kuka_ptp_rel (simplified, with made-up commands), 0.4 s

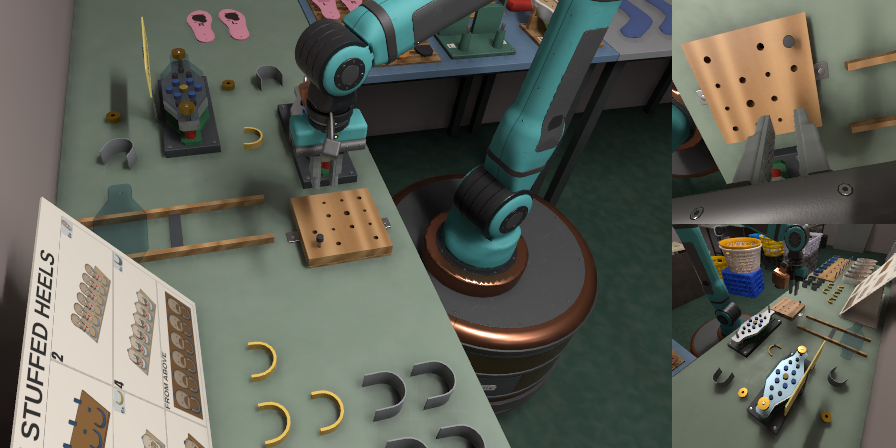R joints 15 -12 119 0 73 106, 505 -121 887, -1 0 -100, 86 -51 -1, 19. Camera 1024 349 1512, -53 -44 -72, -70 72 7

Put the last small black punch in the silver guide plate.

PTP_REL {A1 -3.39, A2 3.42, A3 1.96, A4 0.02, A5 -5.43, A6 3.36}
